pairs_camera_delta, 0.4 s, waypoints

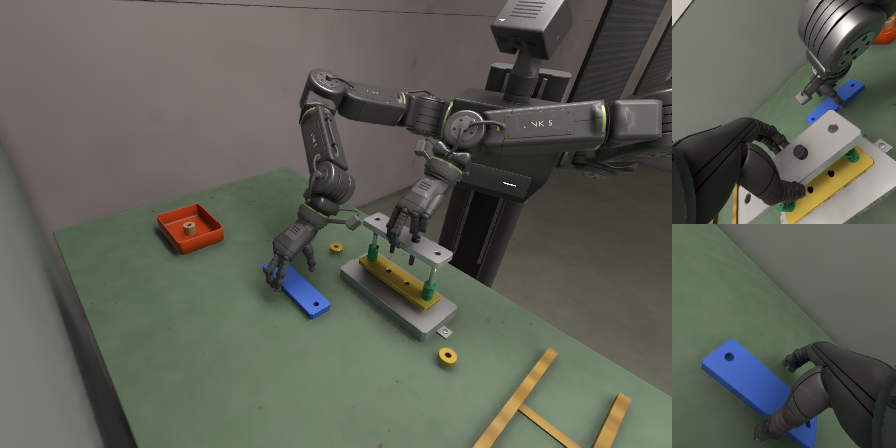R -85 105 720, -6 83 55, -76 32 -57, 76, tips 13 -5 105, 20 84 106, 5 84 105, -8 34 55, -18 33 50. L 129 21 658, -7 84 54, 75 -32 58, 43, tips 12 -11 105, 21 -67 106, 5 -67 105, -8 -36 47, -18 -35 42. Camera 1368, 7 -84 -54

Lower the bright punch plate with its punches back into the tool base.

R: position x=+2 y=+0 z=-1 rotation rx=-0.1 ry=-0.1 rz=-0.1 grip=+1 thumb thumb_x=+0 thumb_y=+0 thumb_z=+0 index index_x=+0 index_y=+0 index_z=+0 middle middle_x=+0 middle_y=+0 middle_z=+0 ring ring_x=+0 ring_y=+0 ring_z=-1 little little_x=+0 little_y=+0 little_z=+0 | L: position x=+2 y=-2 z=-3 rotation rx=+0.0 ry=+0.2 rz=+0.2 grip=-14 thumb thumb_x=+2 thumb_y=-35 thumb_z=-11 index index_x=-3 index_y=+19 index_z=-4 middle middle_x=+0 middle_y=+17 middle_z=-6 ring ring_x=+0 ring_y=+0 ring_z=+0 little little_x=+0 little_y=+0 little_z=+0
